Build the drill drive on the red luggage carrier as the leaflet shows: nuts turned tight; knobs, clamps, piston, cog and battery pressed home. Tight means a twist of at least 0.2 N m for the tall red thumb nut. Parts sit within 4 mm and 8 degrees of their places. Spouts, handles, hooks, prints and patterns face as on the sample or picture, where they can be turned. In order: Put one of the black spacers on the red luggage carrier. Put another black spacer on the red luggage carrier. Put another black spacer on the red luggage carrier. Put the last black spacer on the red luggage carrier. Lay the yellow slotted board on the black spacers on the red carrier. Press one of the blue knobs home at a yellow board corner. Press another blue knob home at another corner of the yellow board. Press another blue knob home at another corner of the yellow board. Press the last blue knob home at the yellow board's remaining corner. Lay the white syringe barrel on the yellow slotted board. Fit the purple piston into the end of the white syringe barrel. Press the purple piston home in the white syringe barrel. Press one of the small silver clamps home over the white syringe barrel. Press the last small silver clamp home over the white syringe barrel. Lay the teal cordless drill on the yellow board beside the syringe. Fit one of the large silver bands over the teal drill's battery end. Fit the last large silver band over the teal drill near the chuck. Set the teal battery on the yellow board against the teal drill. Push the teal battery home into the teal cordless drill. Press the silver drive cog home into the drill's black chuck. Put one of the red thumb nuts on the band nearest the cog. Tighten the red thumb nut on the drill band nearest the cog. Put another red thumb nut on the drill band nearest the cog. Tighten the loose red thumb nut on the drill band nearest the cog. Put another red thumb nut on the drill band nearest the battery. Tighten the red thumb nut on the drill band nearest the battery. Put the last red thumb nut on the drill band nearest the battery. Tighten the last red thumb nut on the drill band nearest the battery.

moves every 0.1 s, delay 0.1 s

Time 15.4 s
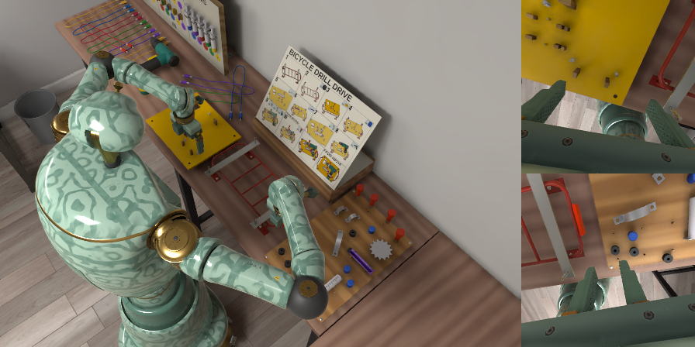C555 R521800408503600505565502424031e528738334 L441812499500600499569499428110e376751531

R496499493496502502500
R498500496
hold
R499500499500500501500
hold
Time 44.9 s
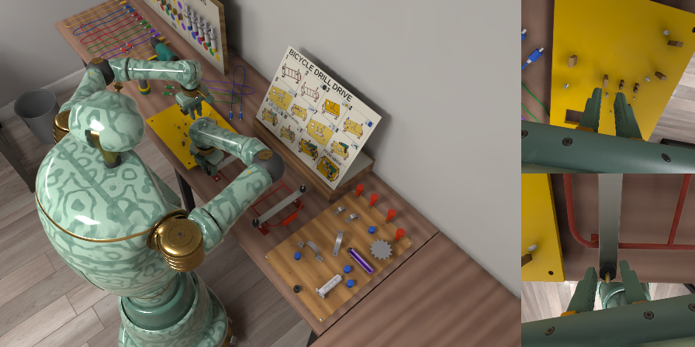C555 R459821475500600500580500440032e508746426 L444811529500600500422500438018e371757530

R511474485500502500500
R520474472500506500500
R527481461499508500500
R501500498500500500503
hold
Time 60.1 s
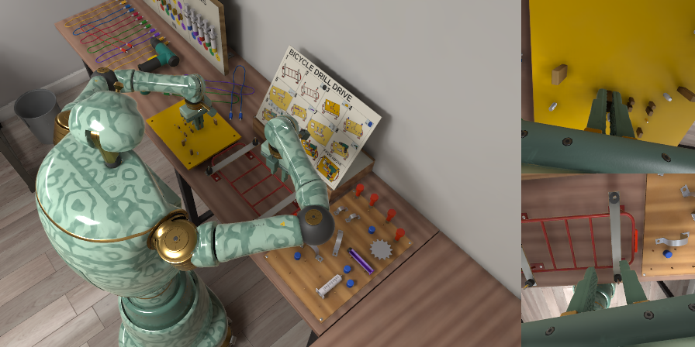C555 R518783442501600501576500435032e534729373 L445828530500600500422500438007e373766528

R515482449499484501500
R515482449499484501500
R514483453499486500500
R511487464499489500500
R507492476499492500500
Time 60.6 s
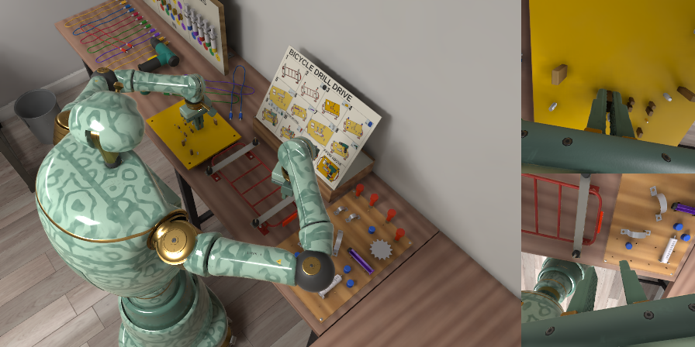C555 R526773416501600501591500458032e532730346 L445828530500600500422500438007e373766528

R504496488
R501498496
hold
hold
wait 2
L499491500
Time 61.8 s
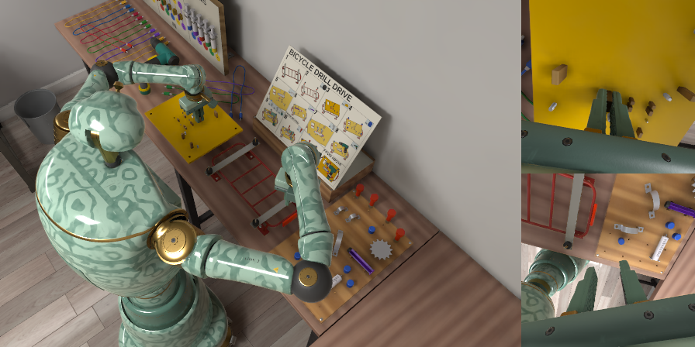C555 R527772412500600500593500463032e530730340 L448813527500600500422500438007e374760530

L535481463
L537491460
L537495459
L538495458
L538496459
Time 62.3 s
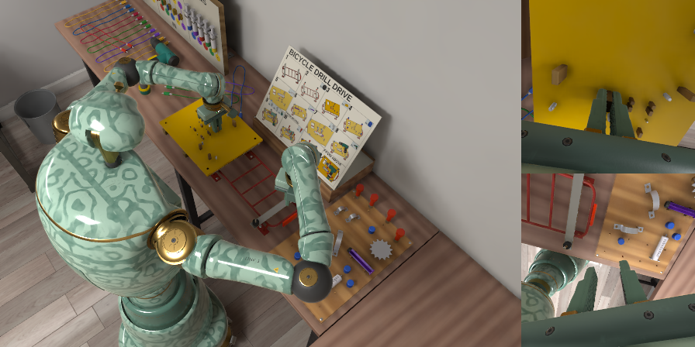C555 R528772412500600500593500463032e530730340 L467806506500600500422500438007e395755527

L538496458
L537497458
L537496459
L537496459e541501469
L537497459e539501465
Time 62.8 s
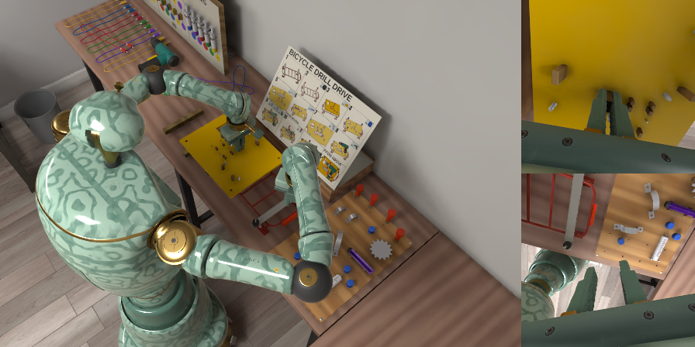C555 R528772412500600500593500463032e530730340 L487805484500600500422500438007e419752516

L537498459
L535499462
L526502472
L516504483
L507503493
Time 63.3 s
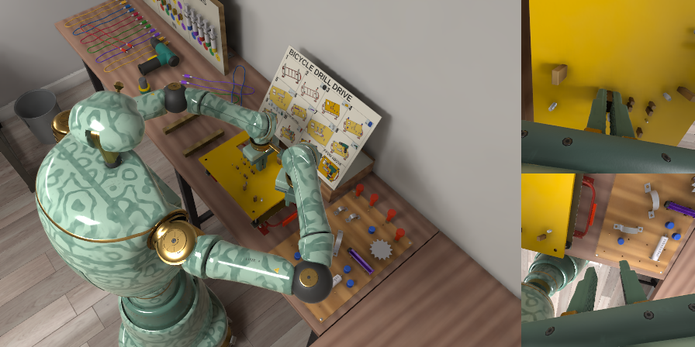C555 R528772412500600500593500463032e530730340 L504806465500600500422500438007e437752496

hold
hold
hold
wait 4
L498501499
L498504498
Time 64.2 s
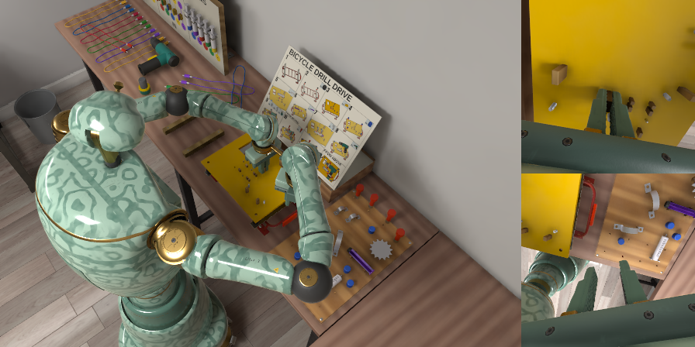C555 R528772412500600500593500463032e530730340 L505807465500600500422500438007e439753494

L498505498
L498504498
L499502499
hold
hold
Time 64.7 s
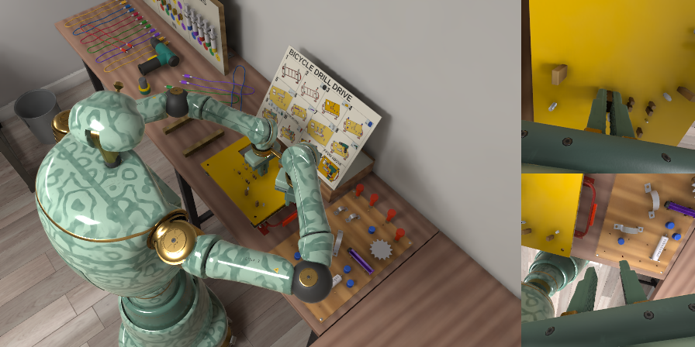C555 R528772412500600500593500463032e530730340 L505809464500600500422500438007e438755494

hold
L499499499
L499500499
L499501499
L499501500
L499502500
L499503500
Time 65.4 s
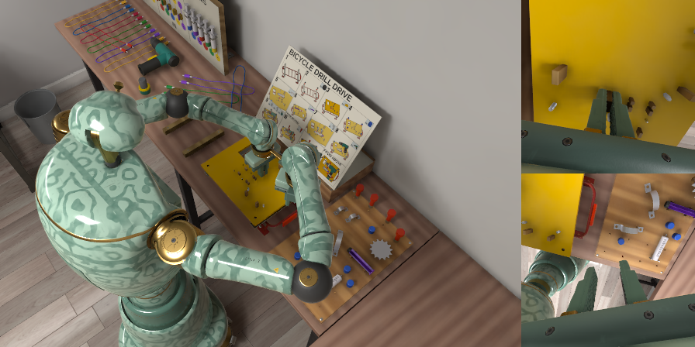C555 R528772412500600500593500463032e530730340 L505811464500600500422500438007e438756494

L500503500
L500504500
L499504500
L499504499
L499504499
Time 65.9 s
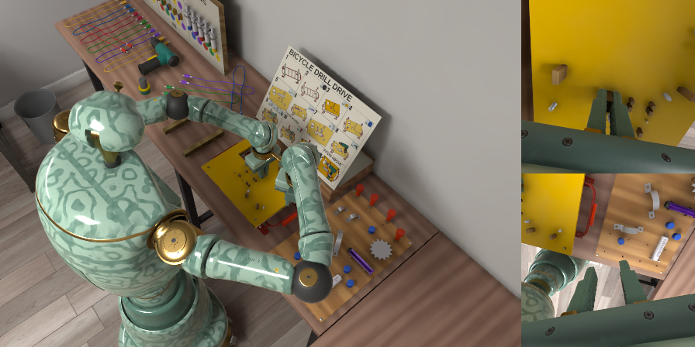C555 R528772412500600500593500463032e530730340 L505813464500600500422500438007e438757493

L499504500
L499504500
L499503500
L499503500
hold
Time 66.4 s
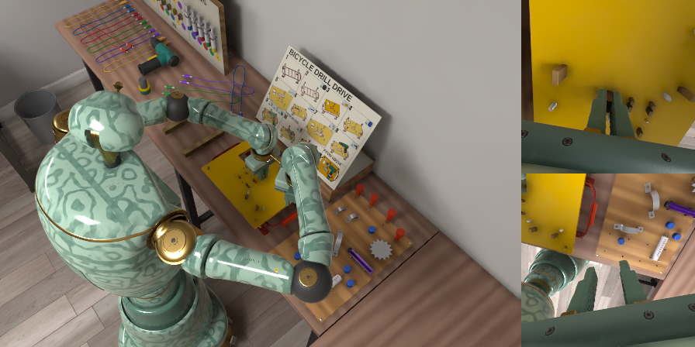C555 R527772412500600500593500463032e530730340 L505816464500600500422500438007e438759493

L500498500
hold
hold
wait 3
L499500500500500500512
hold
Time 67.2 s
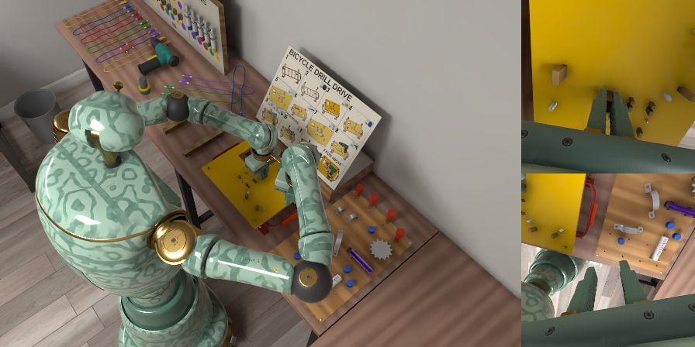C555 R528772412500600500593500463032e530730340 L505816464500600500422500438007e438759493

hold
L499500499
hold
hold
R500502497500498500500 L499492500
R502506494500495500500 L498483501500500500540
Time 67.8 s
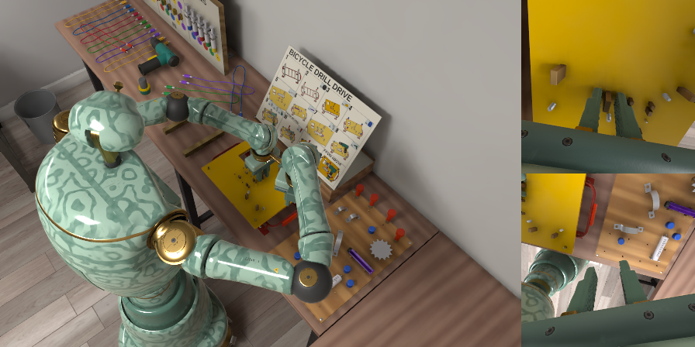C555 R528772412500600500593500463032e530730340 L505815464500600500422500438019e438759493

R504512489500492500500 L493471505500498500540
R506519484500488500500 L485463511500495500527
R507526482500484500500 L473465520500492500500
R507530483500481500500 L463474527500489500500
R506533486500480500500 L457482532500488501500
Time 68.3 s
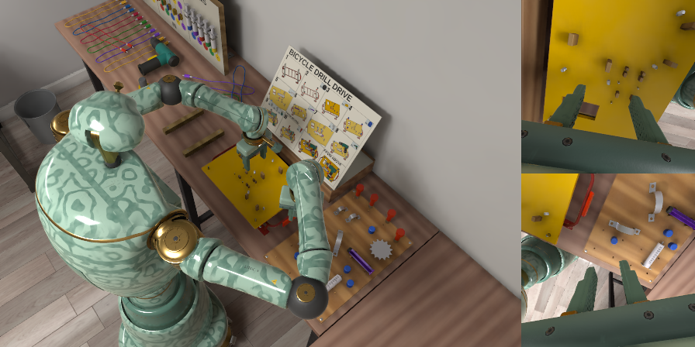C555 R531782404500600500599500484032e528735334 L497800470501600500427501431060e434750502

R504535489500481499500 L456487533499488501500
R503537492500481499500 L455489533499488501500
R502538494500481500500 L455490533500488501500
R501538497500480500500 L455490533500488501500
R500537499500481500500 L455490533500488501500e452493522
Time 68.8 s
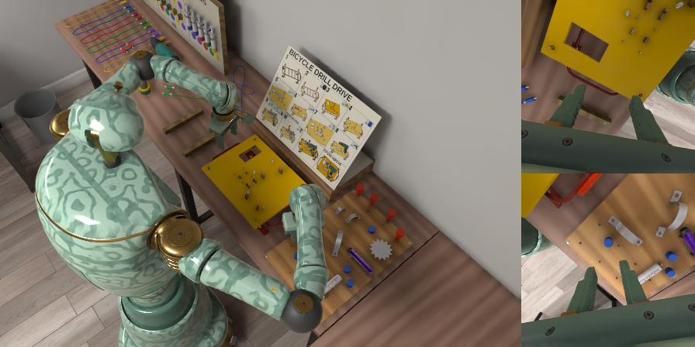C555 R533802400500600500598500521032e525742328 L474793488501600500444501417060e412742521

R499534500500485500500 L455490533500488501500
R499531500501490499500 L455491533499488501500
R500524499501495499500 L455490534499487501500
R500516500 L455490534500487501500
R499508500500500500500 L454490534500488501500
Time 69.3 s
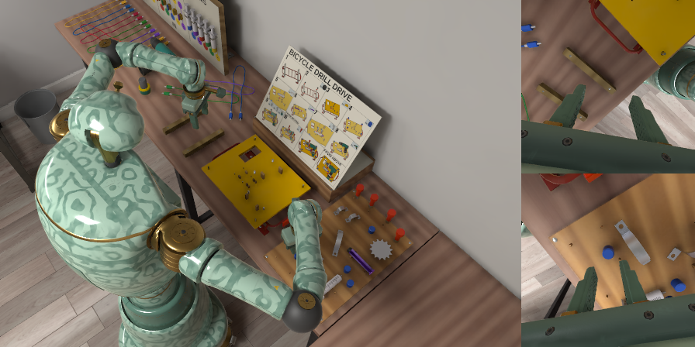C555 R533819400500600500592500540032e526747329 L450788506501600500465500406060e384738531

L455490533500488501500
L457490532500488501500
L461491528500490501500
L471494522500492501500
L481496514500495501500
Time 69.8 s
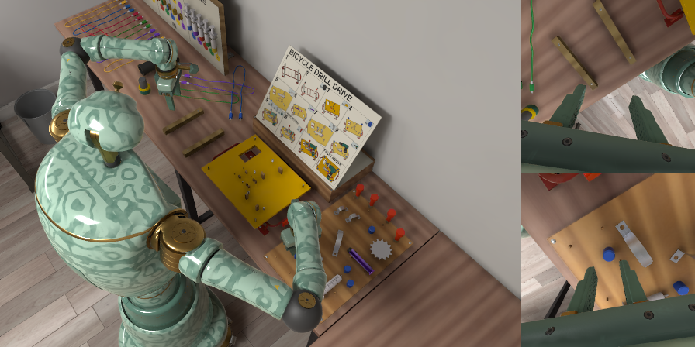C555 R533820400500600500592500540032e526747330 L429783522501600500484500401060e358736530

L491498507
hold
hold
L500500500500499500500
hold
hold
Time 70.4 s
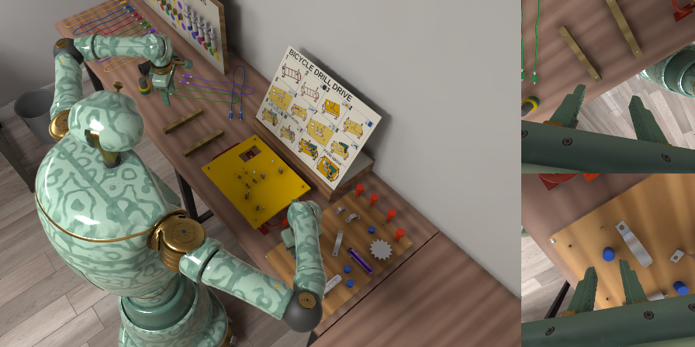C555 R533820400500600500592500540032e526747330 L425782525500600500487500401060e353736529

hold
R500503500
R500507500
R501515501
R500521501
R500523501
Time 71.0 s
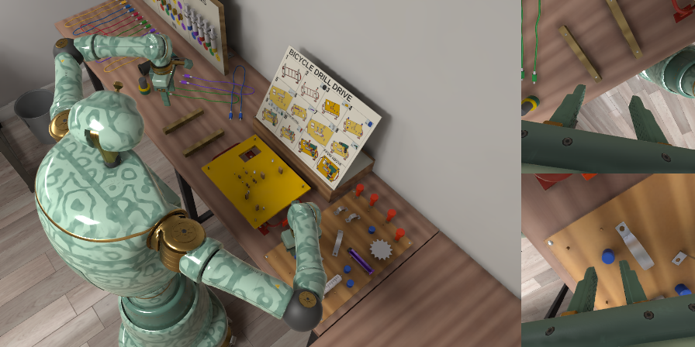C555 R533824400500600500592500540032e526749331 L425782525500600500488500401060e353736529

R500522500
R500516500
R500510500
hold
R500501500
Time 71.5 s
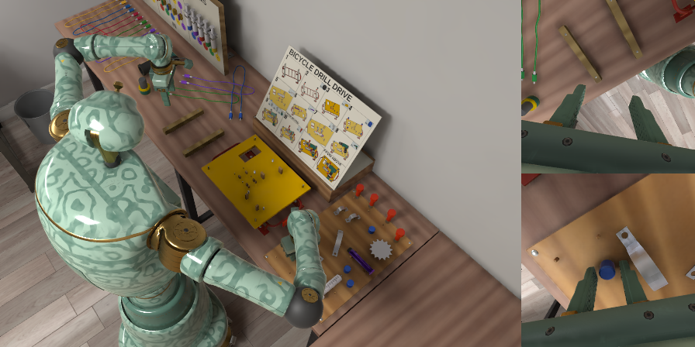C555 R533834400500600500592500540032e527752333 L425782525500600500488500401060e353736529

hold
R500500500500500500468
hold
hold
hold
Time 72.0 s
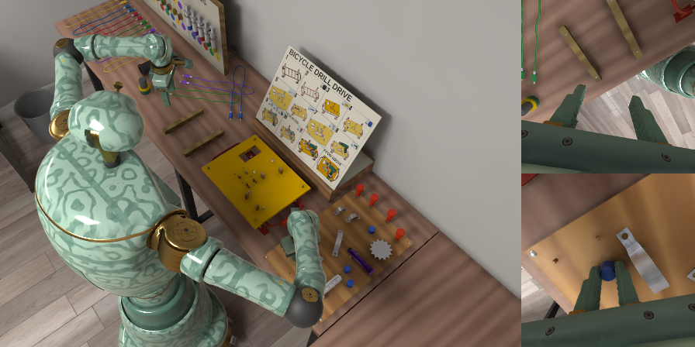C555 R533834401500600500592500540020e527752333 L425782525500600500488500401060e353736529

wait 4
R499500500
hold
hold
hold
R499493500
R498484501
R490473507 L499499499
R480467513e504490506
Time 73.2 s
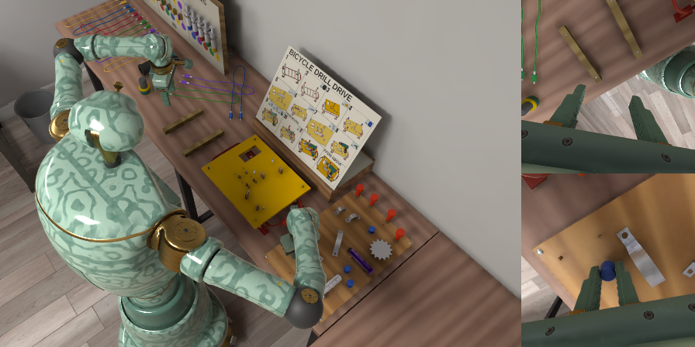C555 R532829401500600500592500540020e527751333 L425782525500600500488500401060e353736529

R470468521e508492516
R463473526e511495525
R459478529
R458481530
R459484528
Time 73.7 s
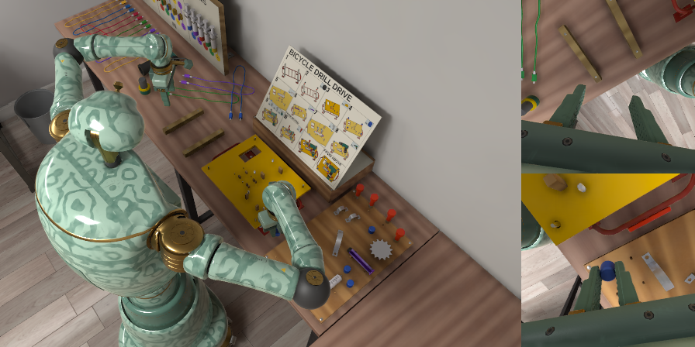C555 R514815414501600500592499540020e531748343 L425782525500600500488500401060e353736529

R462487526
R473494519
R484500511
R493502503
R498501500
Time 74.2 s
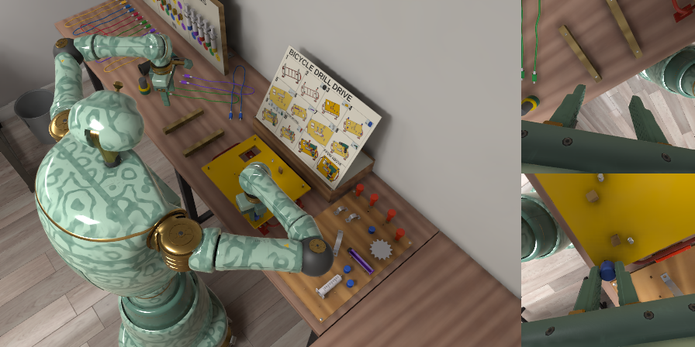C555 R499811424500600500592500540020e535747361 L425782525500600500488500401060e353736529

hold
hold
hold
R499502499
R499503499
R499504500
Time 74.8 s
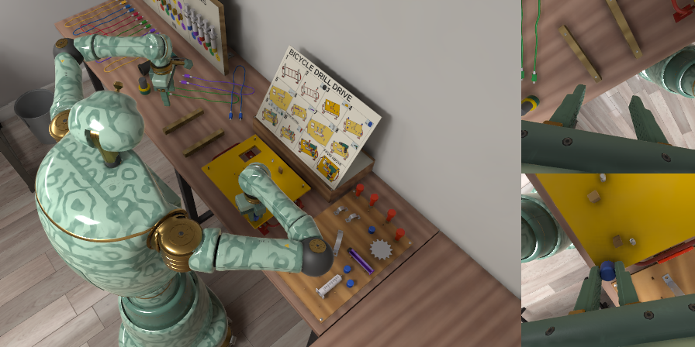C555 R499812424500600500592500540020e535747362 L425782525500600500488500401060e353736529

R500505500
R500505500
R500506500
R500505500
R500505500
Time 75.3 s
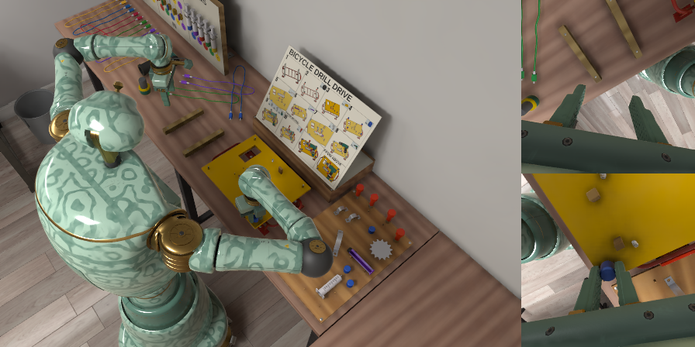C555 R499814424500600500592500540020e535749362 L425782525500600500488500401060e353736529

R500505500
R500505500
hold
R500500500
hold
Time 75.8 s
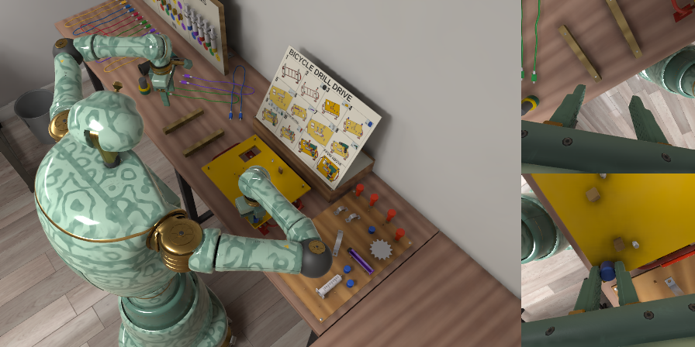C555 R499815424500600500592500540020e535749362 L425782525500600500488500401060e353736529

hold
hold
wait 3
R500503500
R500506500
R500509500
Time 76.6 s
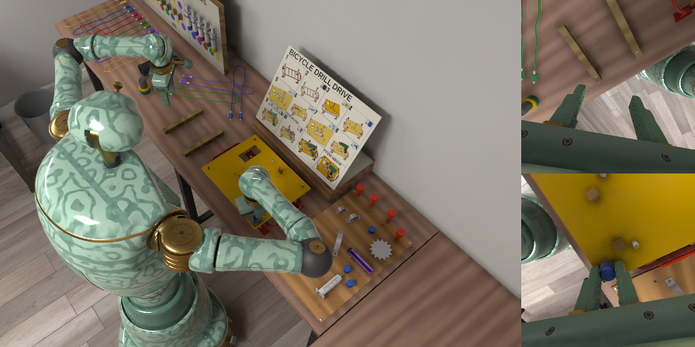C555 R499815424500600500592500540020e535749362 L425782525500600500488500401060e353736529

R500511500
hold
hold
hold
R500504500
R500499500
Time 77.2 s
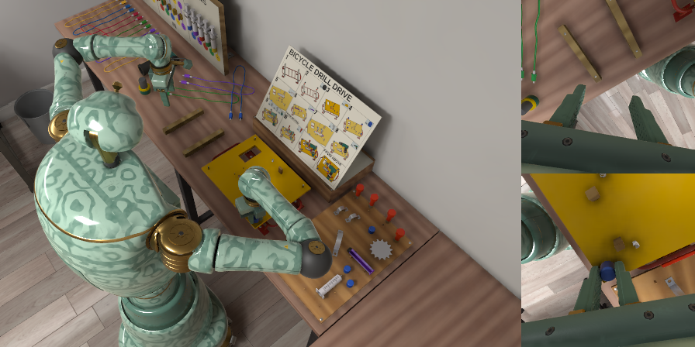C555 R499815424501600500592499540020e535750362 L425782525500600500488500401060e353736529

R500498501
hold
hold
hold
R500499500500500500510
R500500500
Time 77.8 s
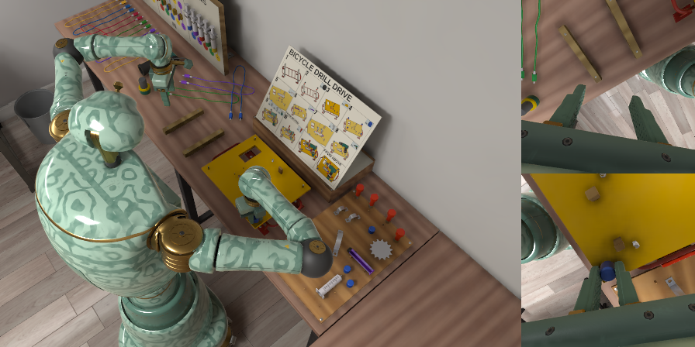C555 R499815424500600500592500540020e535750362 L425782525500600500488500401060e353736529

hold
hold
hold
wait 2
R500493500
R502486499
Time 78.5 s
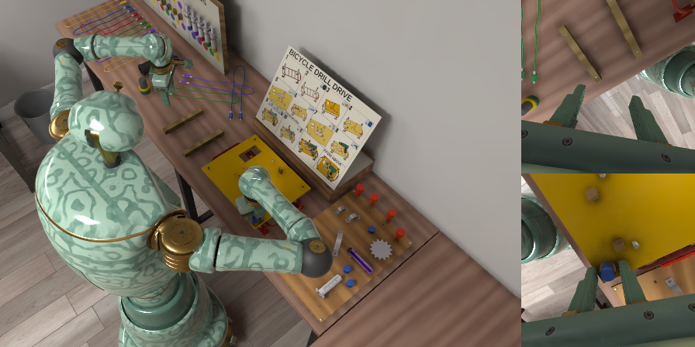C555 R499815424500600500592500540030e535750362 L425782525500600500488500401060e353736529

R512480493
R525479487500502500500
R538489481500504500500
R546501478499505500500
R550508476499505500500
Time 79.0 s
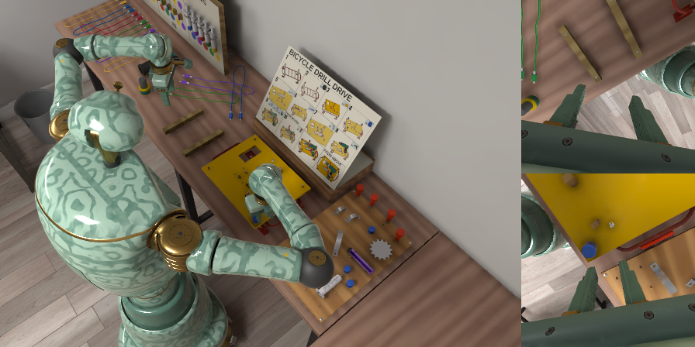C555 R509807419500600500593500537030e534745351 L425782525500600500488500401060e353736529

R549510476500505500500
R549510476500505499500
R549510476500505499500
R549511476500506499500
R549511476500506499500
